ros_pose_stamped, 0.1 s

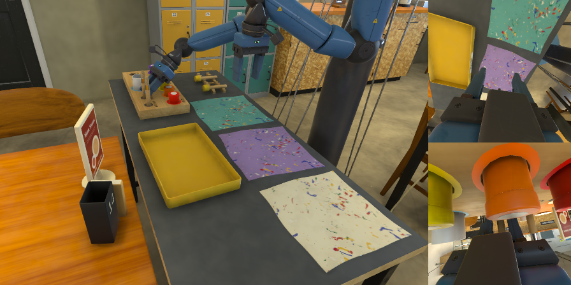R 647 -146 66, 71 26 -66, -34 94 1, 34. L 351 132 214, 4 -3 -100, -96 -26 -3, 60. Base. Camera 663 914 509, -23 -81 -54, -97 24 5
right_pose: {position: {x: 0.6472, y: -0.1458, z: 0.0657}, orientation: {x: -0.157, y: 0.897, z: 0.074, w: 0.407}}
right_gripper: {position: 0.0338}
left_pose: {position: {x: 0.3513, y: 0.1321, z: 0.2144}, orientation: {x: -0.794, y: 0.608, z: -0.023, w: 0.001}}
left_gripper: {position: 0.0598}
base: {forward: 0.0000, left: 0.0000, turn_left: 0.000}

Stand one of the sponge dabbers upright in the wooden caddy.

right_pose: {position: {x: 0.6471, y: -0.1458, z: 0.0656}, orientation: {x: -0.157, y: 0.897, z: 0.074, w: 0.407}}
